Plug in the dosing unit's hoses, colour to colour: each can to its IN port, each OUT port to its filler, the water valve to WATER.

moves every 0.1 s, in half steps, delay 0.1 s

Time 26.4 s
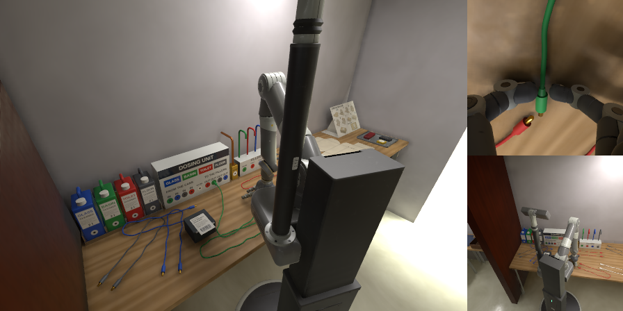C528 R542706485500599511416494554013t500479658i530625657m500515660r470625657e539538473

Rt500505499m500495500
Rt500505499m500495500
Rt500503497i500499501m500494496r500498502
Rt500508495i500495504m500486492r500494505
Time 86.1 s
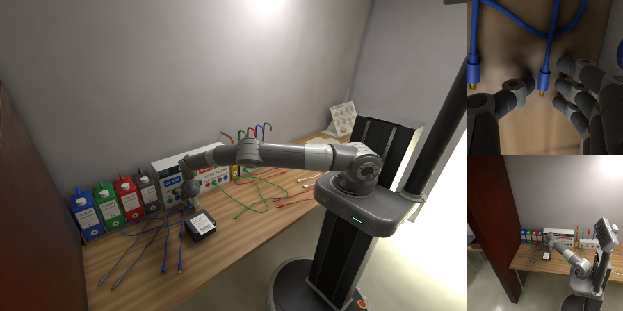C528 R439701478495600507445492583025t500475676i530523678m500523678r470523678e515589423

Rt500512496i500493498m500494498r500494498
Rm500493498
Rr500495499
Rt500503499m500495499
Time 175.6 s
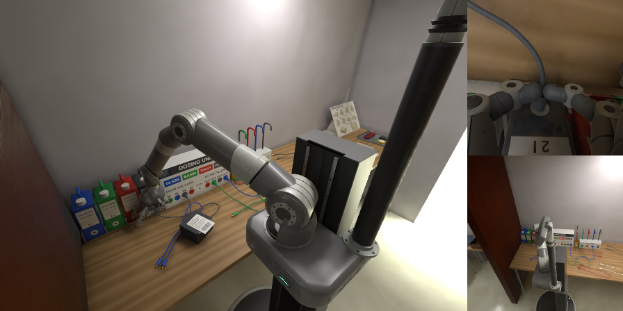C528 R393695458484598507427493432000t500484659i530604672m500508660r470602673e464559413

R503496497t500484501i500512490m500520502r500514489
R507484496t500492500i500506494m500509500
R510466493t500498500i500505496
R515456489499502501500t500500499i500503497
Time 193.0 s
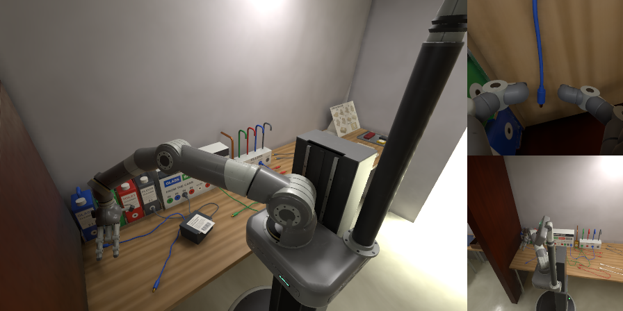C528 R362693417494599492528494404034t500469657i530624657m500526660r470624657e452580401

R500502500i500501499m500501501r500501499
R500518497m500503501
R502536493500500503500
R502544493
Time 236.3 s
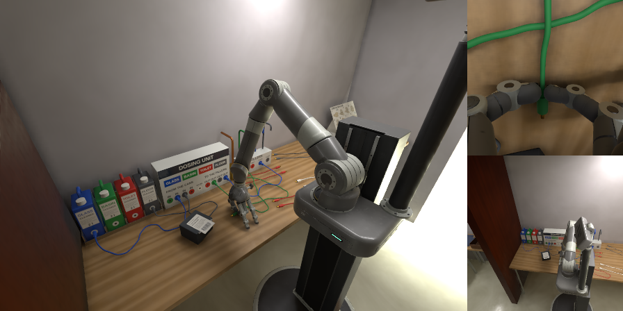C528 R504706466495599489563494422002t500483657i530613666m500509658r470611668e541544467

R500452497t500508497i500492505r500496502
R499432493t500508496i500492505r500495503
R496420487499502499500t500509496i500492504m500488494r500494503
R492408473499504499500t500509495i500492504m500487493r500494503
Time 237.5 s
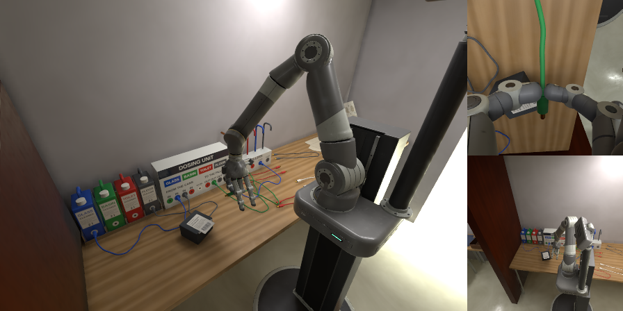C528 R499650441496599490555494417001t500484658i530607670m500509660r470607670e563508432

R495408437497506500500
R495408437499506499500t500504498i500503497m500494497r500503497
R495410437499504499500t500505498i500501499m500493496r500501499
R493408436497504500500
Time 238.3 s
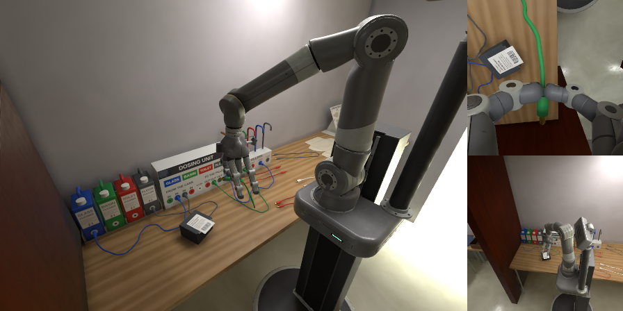C528 R498612416495599491549494413000t500485658i530614665m500508661r470614665e584498392

R495404435497504500500e540504470
R495412437497504500500i500498501m500487492e533502492
R496420447499504499500t500508495i500498501r500498501e525502504
R495436459499504499500e517502509
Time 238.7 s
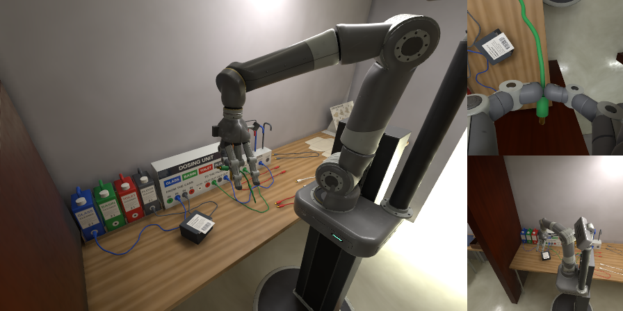C528 R497592401495599490547494412000t500485658i530612667m500508661r470612667e594499385

R497456470t500509495i500497502m500485491r500497502
R498478486
Rt500510494i500497502m500484490r500497502
hold
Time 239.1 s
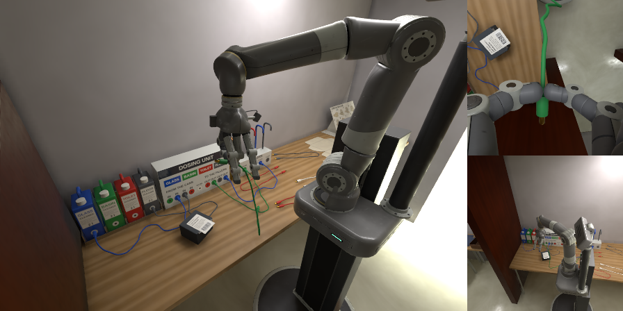C528 R497581394495599490545494411000t500485658i530609668m500508661r470610668e597499385

Rt500511493i500498502m500483488r500497502
hold
Rt500512492i500497502m500481487r500497502
hold
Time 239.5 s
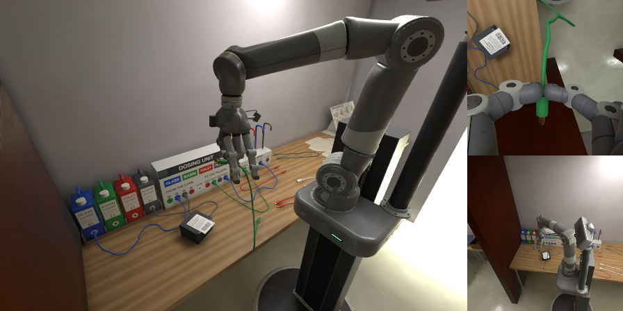C528 R496581395495599490545493411000t500485658i530608670m500508661r470607670e597499386

Rt500513492i500498501m500480486r500497502
Ri500498501
Ri500497501m500479485r500497501
Rt500514491m500478485r500497501
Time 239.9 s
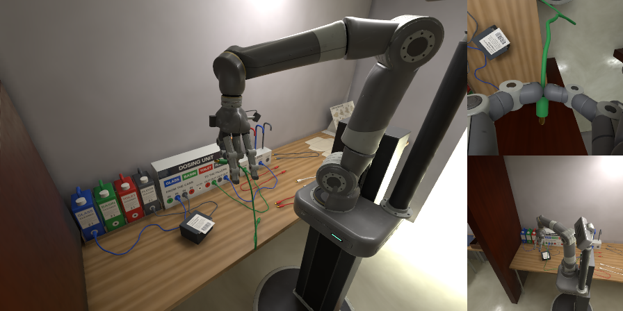C528 R496581395495599490545493411000t500485658i530605672m500508661r470604672e597499386

hold
Rt500515490i500498501m500477483r500498501
hold
Rt500516490i500497502m500476482r500498501
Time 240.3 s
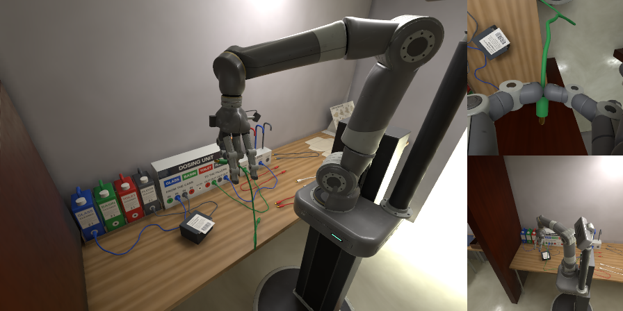C528 R496581395495599490545493411000t500485658i530601673m500508661r470601673e597499386

hold
R497502506500502500500t500516489i500497501m500474481r500497502
R492510524500506500500
R485518549500508500500t500517488i500497501m500473479r500497502
R478528574499512499500
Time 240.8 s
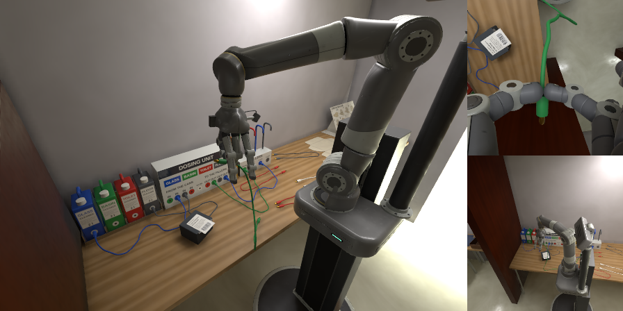C528 R496582396495599490544493410000t500485659i530598675m500508661r470599674e595499386

R471536593500516500500
R468540602500518500500t500516489i500498501m500475481r500497501
R468542605500518500500t500517488m500473479r500498501
R467544607501520501500
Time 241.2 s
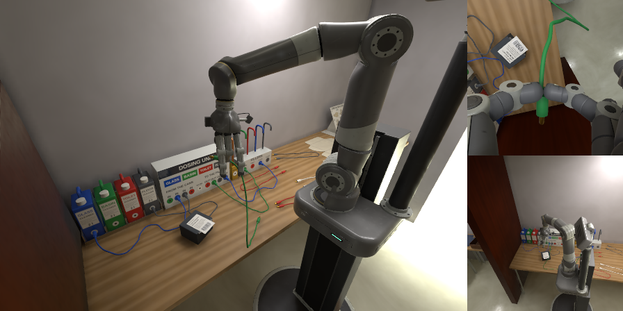C528 R489590416494599490533492406000t500485659i530596675m500508661r470596676e585498395

R466546603501520501500t500518488m500472479
R462552599501520501500
R458560591501522501500
R453566583503522500500e443520568
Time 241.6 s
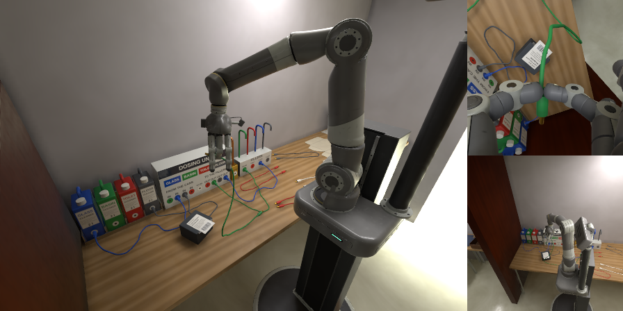C528 R482601439493599490518492402000t500485659i530595676m500508661r470595677e572500408

R452570573504522502500
R452576560503522503500
R449582548501522501500
R445586541501522501500
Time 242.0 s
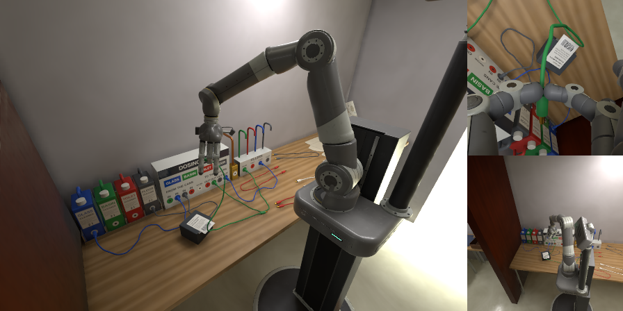C528 R471617455492599492501492400000t500485659i530595676m500508661r470595677e558506423

R444588537501522501500
R444588534501522501500
R446588533503522503500
R449584530503520503500
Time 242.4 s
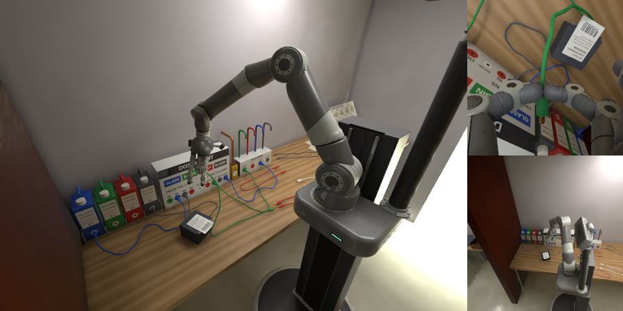C528 R461634463492599493486492401000t500485659i530595676m500508661r470595677e542516434

R453574526501518501500
R465556521500514503500
R477536513501510504500
R488516505
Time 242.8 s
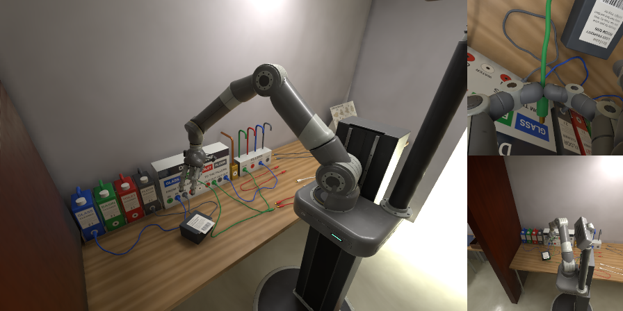C528 R450652470491599495472493404000t500485659i530595676m500508661r470595677e530528440

Rt500518488
Rt500515491i500498501m500476484r500498501
Rt500512493i500495502m500481488r500496501
Rt500510494i500496502m500485490r500497501
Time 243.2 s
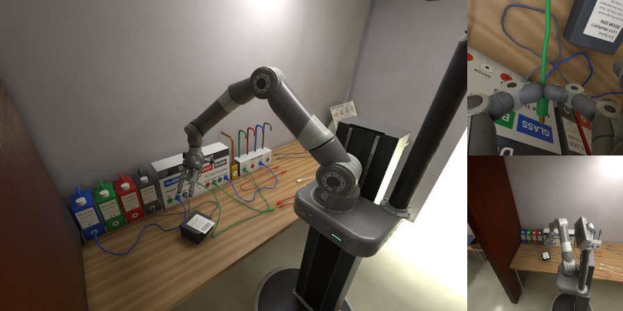C528 R448655471489599496469493405000t500485659i530594676m500508661r470594677e529529440

Ri500499501r500499500
Ri500502499r500502499 B505500500
B516500500
B530500500
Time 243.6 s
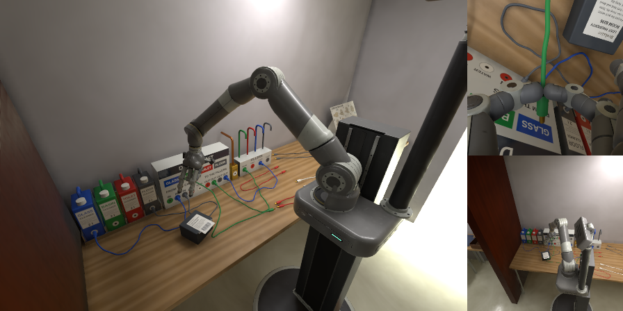C528 R448655471489599496469492405000t500485659i530592677m500508661r470592677e529529440

B542500501
B552500501
B557500501
B559500500
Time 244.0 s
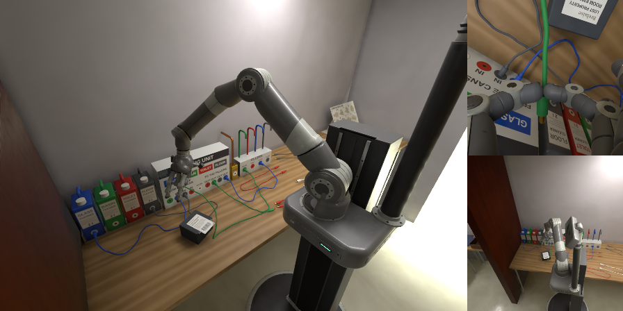C528 R433655460489599496469492405000t500485659i530593677m500508661r470593677e514529429

Ri500501500r500501499 B557500500
B551500501
B542500501
B530500500
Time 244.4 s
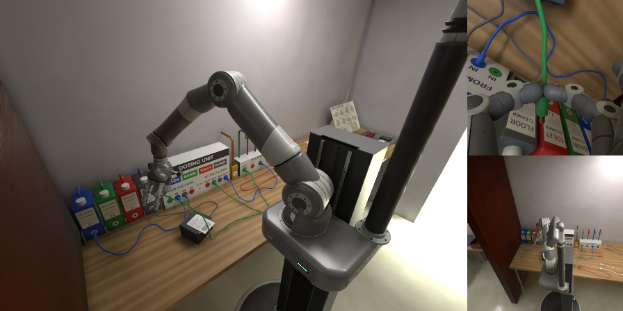C528 R413656445489599496469493405000t500485659i530594676m500508661r470593676e494529414

B517500500
hold
hold
hold
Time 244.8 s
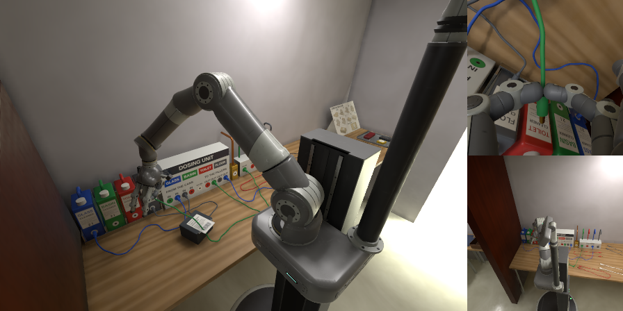C528 R406656439489599496469493405000t500485659i530594676m500508661r470594676e487529409

hold
hold
hold
hold
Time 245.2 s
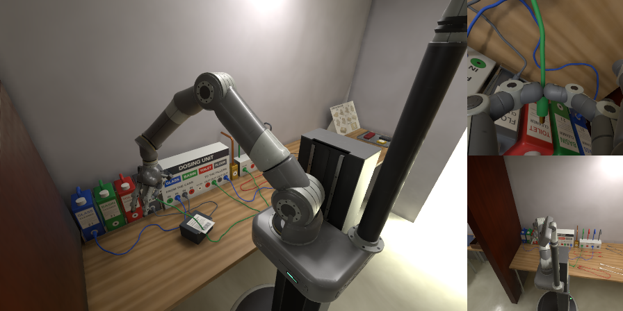C528 R406655440489599496469493405000t500485659i530594676m500508661r470594676e487529409

R485514489496506501500
R467530478491514502500
R449548468488522505500m500483489r500501500
R437560460484528509500t500513492m500481487
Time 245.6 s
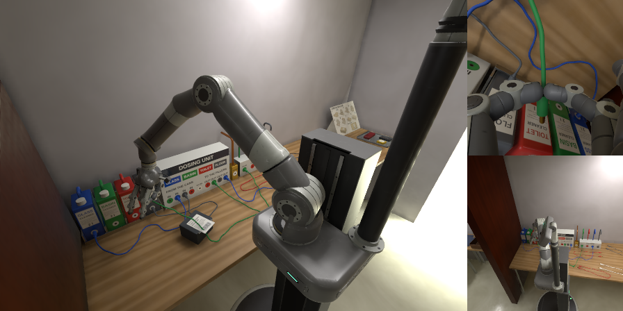C528 R403659437488599493464489407000t500485659i530594676m500508661r470594676e484532410

R430568452484530512500t500514491m500478485
R426572451484532512500t500516490m500476483
R425574449484534515500t500517488m500473480
R425574449485534516500t500519487m500471478
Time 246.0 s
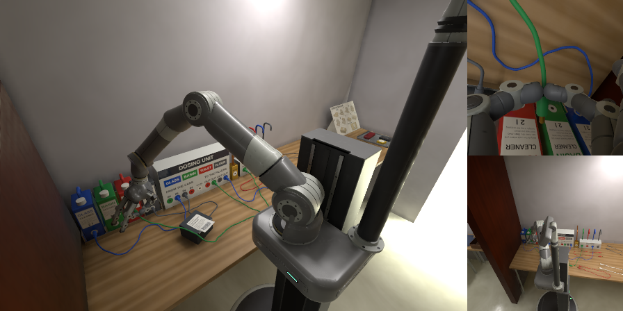C528 R389671429480597486448478418000t500485659i530594676m500508662r470595676e475545412

R427570455485532516500
R430564467488528516500
R439554493492520512500
R451542517497512508500
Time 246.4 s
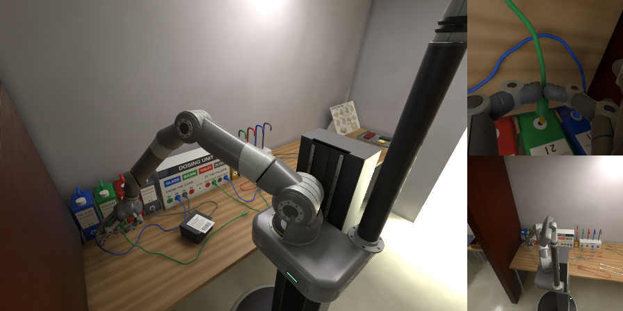C528 R371689418465592481431461438000t500486659i530594676m500508662r470595676e467560413

R463530531
R474520531500502503500
R486508521t500518488m500473479r500499501
R495502507t500515491i500497501m500477484r500496502
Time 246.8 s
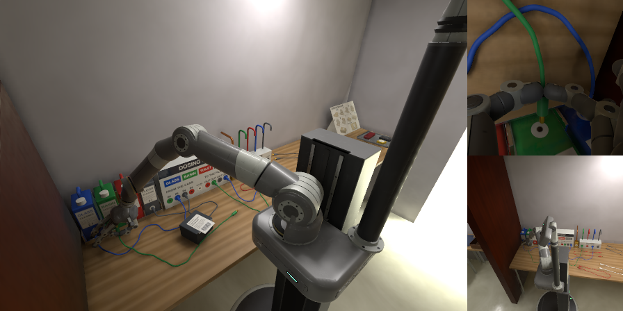C528 R362697422462590482429458443000t500486659i530594676m500508662r470595676e463572414

Rt500511493i500495502m500482488r500494502
Rt500510494i500497501m500484490r500497501
Ri500501500r500501500
R499498501r500503499
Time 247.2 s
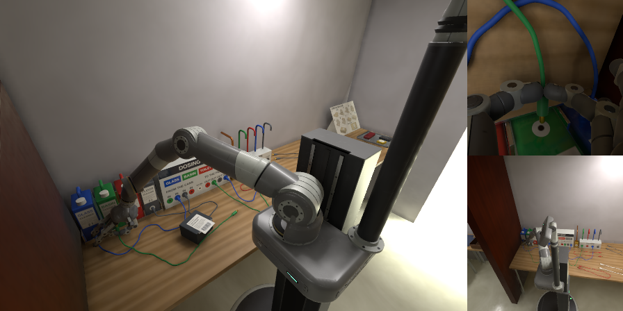C528 R361697423461590482429458443000t500485659i530591678m500508662r470591678e463573414

R494498505497502500500
R491500511494502497500
R489502512494502497500i500501499r500502499
R488500511496502498500
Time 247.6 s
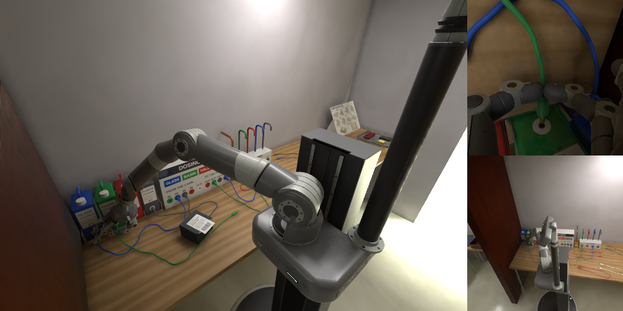C528 R360697425462590480428458445000t500485659i530593677m500508662r470593677e463575415

R491502508
R491502511
R491502511
R493502507
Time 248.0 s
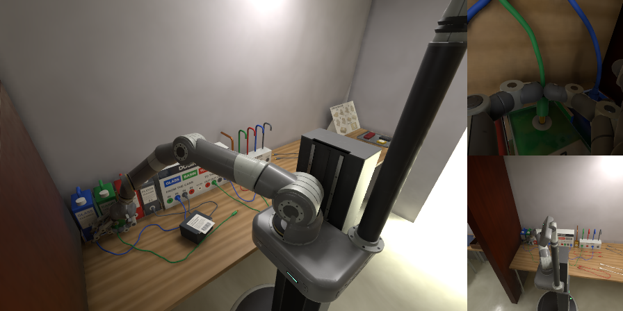C528 R358697427462590479428457446000t500485659i530594676m500508662r470594676e462580415

R496500504
Rt500512493m500482488
Rt500514492m500479486
Rt500515490m500477483
Rt500518488m500473480
R498494504503500500500t500519487m500471478
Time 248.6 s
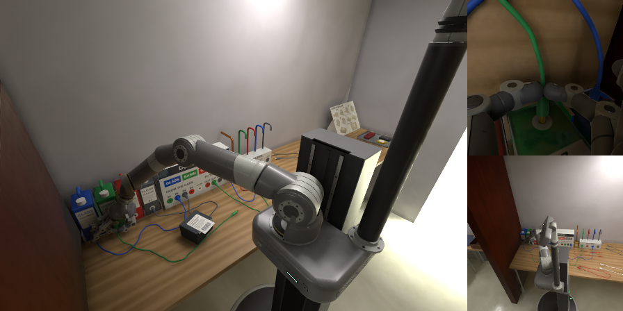C528 R357698428462590479428457446000t500486659i530594676m500508662r470594676e461581415

R500492506504498502500
R498488507504496504500
R498486507505496506500m500471477
R498484510507498505500
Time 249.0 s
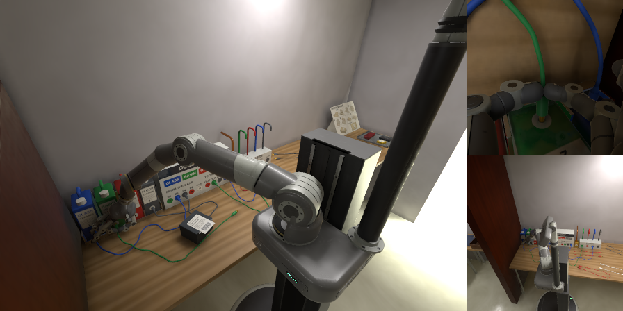C528 R357697428462590480429457444000t500486659i530594676m500508662r470594676e462580415

R498484510507498505500
R498484510508496506500
R498482513
R493482517505498506500
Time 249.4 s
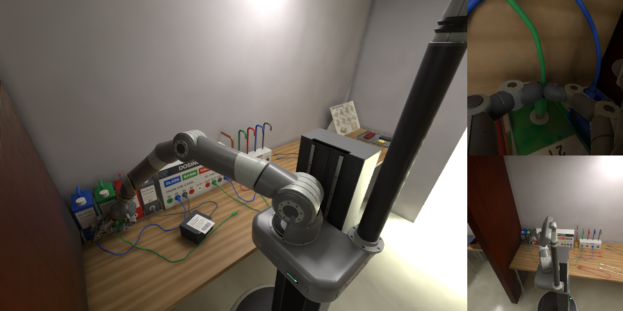C528 R358696428460590483431458441000t500485660i530594676m500508662r470594676e463576415

R489484521507498507500
R486484523507498505500t500521485m500471477
R486484523507498505500
R483484526
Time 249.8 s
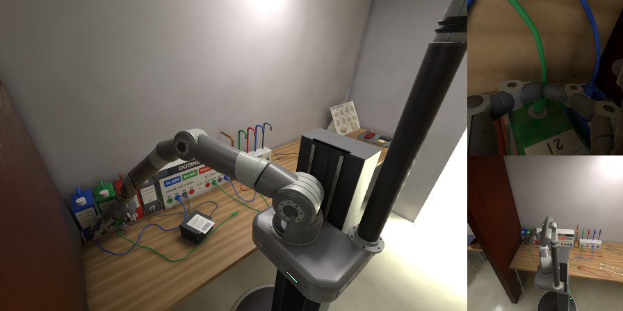C528 R357694429458589484433457439000t500485660i530594676m500508662r470594676e463576416

R480482532507500507500
hold
hold
R481484533
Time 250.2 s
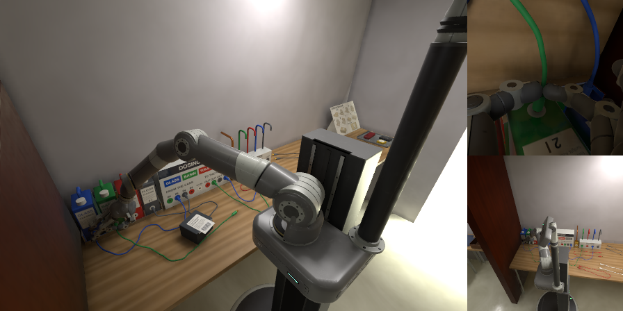C528 R357694429457589484434457438000t500485661i530594676m500507662r470594676e463576416

hold
R481482533507498505500
R483482534
R485482535
hold
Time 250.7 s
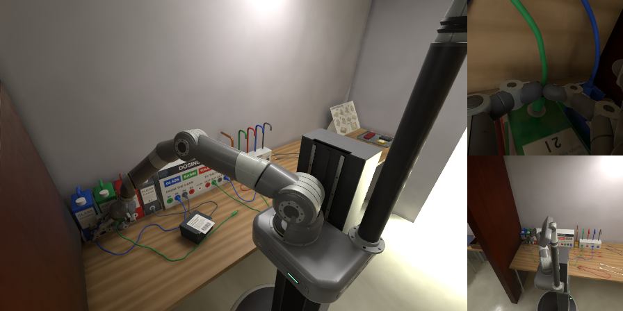C528 R357694429457589484434458438000t500485661i530594676m500507662r470594676e463576416

R485482525
R485482525
hold
R486482523
R489486518
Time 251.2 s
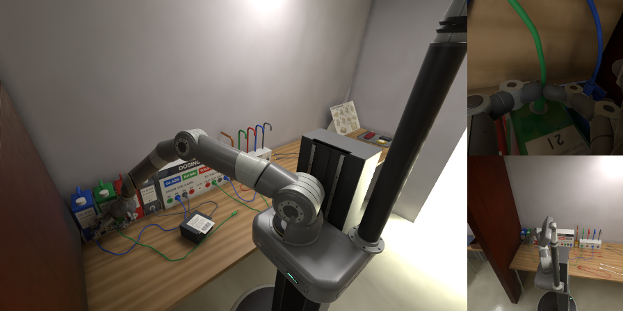C528 R357694430457589485434458437000t500485661i530594676m500507662r470594676e463576416

R495490510
R500494503
R503498497
R503498497
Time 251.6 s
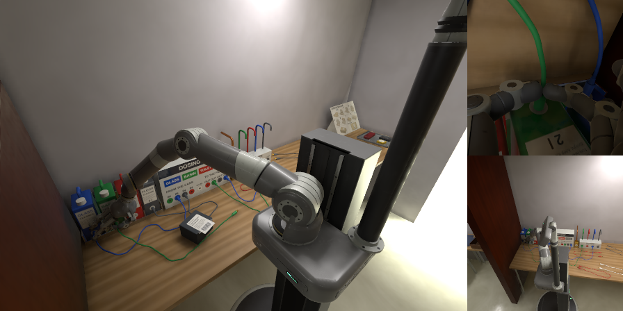C528 R357694430456589486435458437000t500485661i530594676m500507662r470594676e464575416

R504498496
hold
R503498494
Rt500521485i500501500m500471478
R502498496t500513490i500508496m500482485r500508496
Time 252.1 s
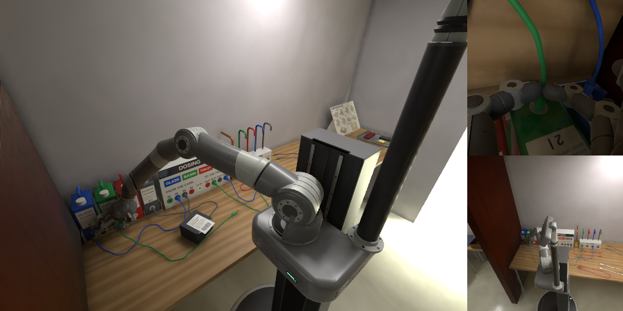C528 R357694430456589486435458437000t500485661i530594676m500507662r470594676e464574416

Rt500498496i500520489m500504495r500517491
R500496500t500485498i500527483m500520498r500525484
Rt500482499i500520487m500523499r500519487
R501496501t500483501i500513490m500520502r500514490
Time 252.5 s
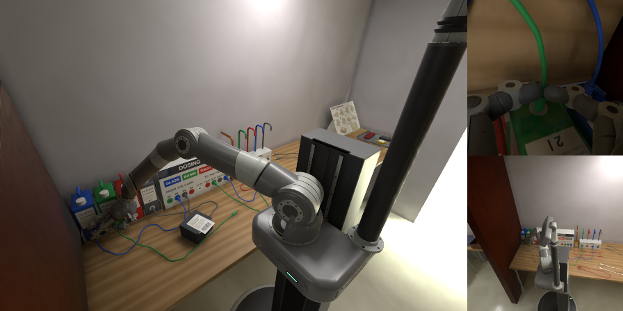C528 R357694430456589486435458437006t500482658i530611667m500511658r470609669e464574416

R503498500t500491501i500506495m500509501
R510484502t500497500m500502500r500505496
R518468500t500501499
R526460496500500497500
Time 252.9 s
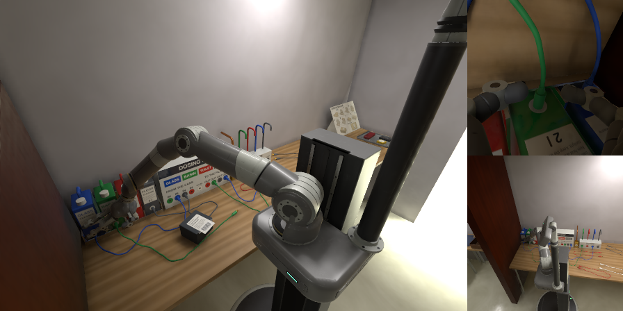C528 R358693430455588487435458437040t500467659i530625657m500530660r470623658e465572416

R529460487502502493500
R537458464507504483500
R547452442510508475500
R552446429511510471500
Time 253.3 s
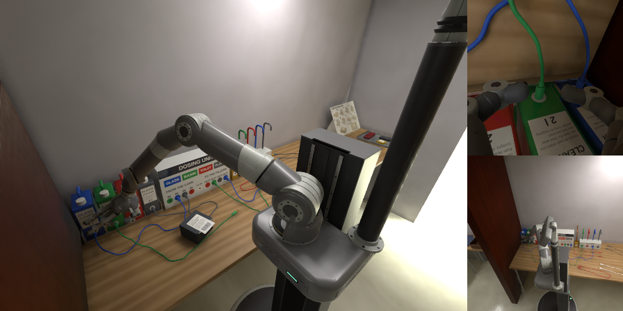C528 R365684427460591489432463437038t500468658i530625657m500530660r470625657e467559412

R552448432511510471500
R541460447508508476500
R527474462505506482500
R515488481503504489500
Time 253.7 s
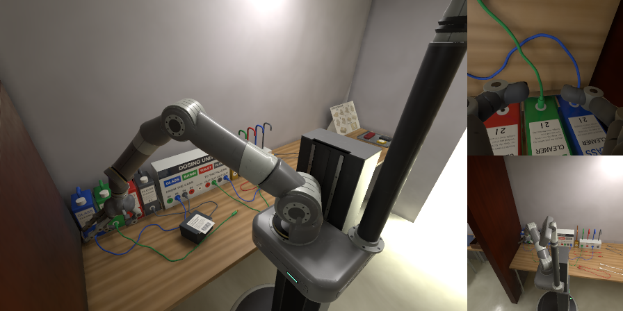C528 R376673413477597499422481440038t500468658i530625657m500530660r470625657e466545391

hold
hold
R499500499499500499500
hold
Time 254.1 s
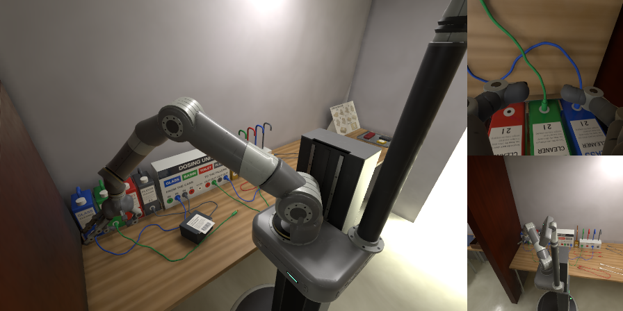C528 R378671411482598501420486441038t500468658i530625657m500530660r470625657e465543387

hold
R521502508500506500500
R544504519500514500500
R571506531501522499500
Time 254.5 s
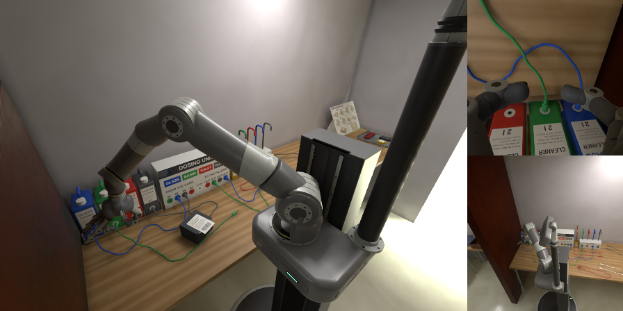C528 R379672411482598500419486443038t500468658i530625657m500530660r470625657e466543388

R589506539500528497500
R600508542500532497500
R605508545500534497500
R607510547500534497500
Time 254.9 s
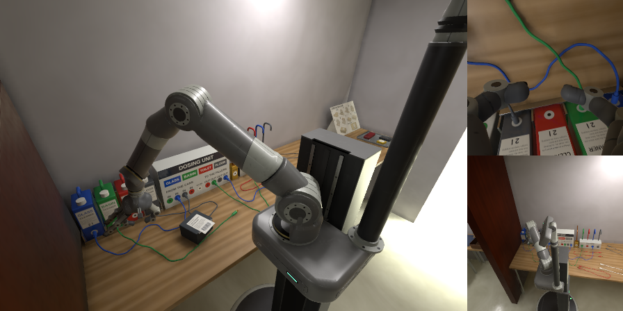C528 R398673419484599504409487461038t500468658i530625657m500530660r470625657e472534388

R605510545500534497500e525474501
R607508547500534494500e524476503
R605508545499534496500e525480513
R605510548500534497500e526482517
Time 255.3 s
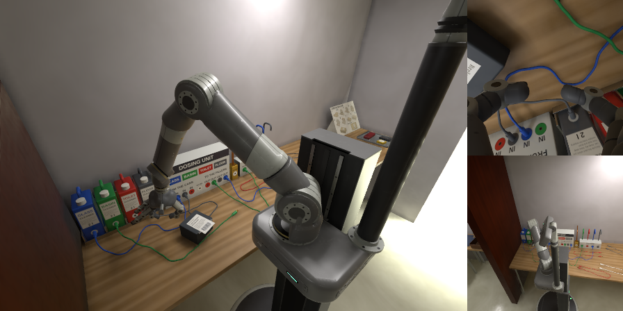C528 R422675430487599508402488486038t500468658i530625657m500530660r470625657e479528390

R607510547500534497500
R605508545499534496500
R605508545499534496500
R605510545499534496500
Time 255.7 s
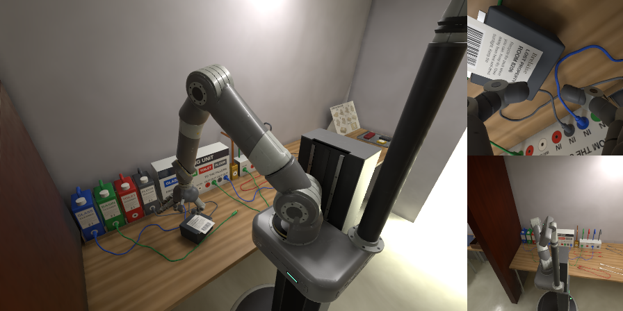C528 R446677440491599511401490513038t500468658i530625657m500530660r470625657e486524396

R605510545499534496500
R607508547500534497500
R607508547499534499500
R607510547499534499500
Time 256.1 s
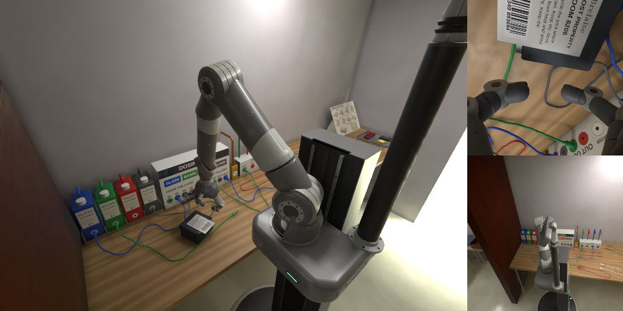C528 R469679451496599512408492539038t500468658i530625657m500530660r470625657e493522404

R602514545499532496500
R582532534499526496500
R557550524499518499500
R530552513500510500500
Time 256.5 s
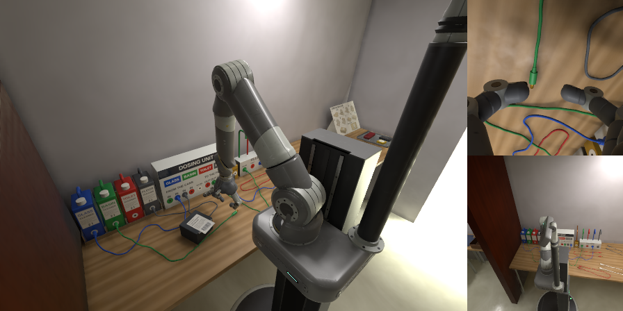C528 R491684460500599511420494560038t500468658i530625657m500530660r470625657e500524415

R510542505
R500524500
hold
hold
